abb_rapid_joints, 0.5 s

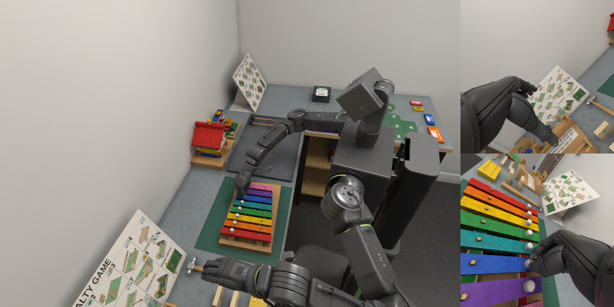R joints 69 25 -86 100 66 -51 6, 468 58 879, 0 0 -100, 34 94 0, 3, tips 13 32 104, 20 47 105, 5 47 105, -8 34 56, -18 33 51. L joints 105 128 -68 112 109 -69 -15, 280 552 1180, 35 0 -94, -94 0 -35, 81, tips 13 10 103, 18 -89 104, 3 -90 105, -11 -90 102, -24 -88 86. Torso joints 719. Base. Camera 94 803 1845, 38 -65 -66, -89 -45 -7
T_ROB_R: MoveAbsJ [68.7,24.6,-86.1,99.6,66.3,-51.4,6.2], vmax, fine, tool0;
T_ROB_R: g_MoveTo 2.9;
T_ROB_R: Set_thumb [12.8,31.5,104.3];
T_ROB_R: Set_index [20.0,47.0,105.4];
T_ROB_R: Set_middle [5.3,47.1,105.1];
T_ROB_R: Set_ring [-8.3,33.7,55.9];
T_ROB_R: Set_little [-18.0,32.8,50.5];
T_ROB_L: MoveAbsJ [105.1,128.0,-68.4,112.2,108.9,-68.9,-14.6], vmax, fine, tool0;
T_ROB_L: g_MoveTo 80.6;
T_ROB_L: Set_thumb [12.7,10.4,103.3];
T_ROB_L: Set_index [17.7,-89.1,104.2];
T_ROB_L: Set_middle [3.3,-89.6,105.2];
T_ROB_L: Set_ring [-10.5,-90.1,102.1];
T_ROB_L: Set_little [-23.7,-87.9,85.7];
Set_torso [719.1];
Set_base [0.0,0.0,0.0];

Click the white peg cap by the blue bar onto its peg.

T_ROB_R: MoveAbsJ [67.1,24.5,-86.5,98.4,65.5,-49.7,5.2], vmax, fine, tool0;
T_ROB_R: g_MoveTo 2.8;
T_ROB_R: Set_thumb [12.5,31.4,105.0];
T_ROB_R: Set_index [19.5,47.5,105.4];
T_ROB_R: Set_middle [5.3,47.6,105.3];
T_ROB_R: Set_ring [-8.3,33.7,56.2];
T_ROB_R: Set_little [-17.6,32.9,50.9];
T_ROB_L: MoveAbsJ [105.0,127.8,-68.4,112.3,108.8,-68.8,-14.4], vmax, fine, tool0;
Set_base [0.0,-0.1,0.0];
